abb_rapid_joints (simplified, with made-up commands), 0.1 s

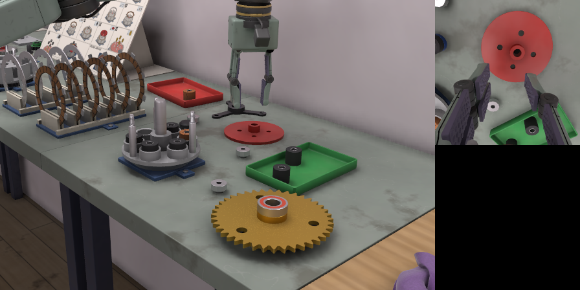R joints -3 104 84 74 78 99 63, 714 -342 87, 0 0 -100, 70 -72 0, 43. Torso joints 581. Base. Camera -193 -908 417, 76 53 -38, 58 -81 1
MoveAbsJ [-3.3,103.8,84.2,74.3,78.1,99.4,63.0], v10, fine, tool0;
g_MoveTo 42.9;
Set_torso [580.6];
Set_base [0.0,0.0,0.0];

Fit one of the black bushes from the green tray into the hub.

MoveAbsJ [4.5,104.0,85.3,70.1,78.3,99.0,59.5], v400, fine, tool0;
Set_base [0.0,-0.1,0.0];
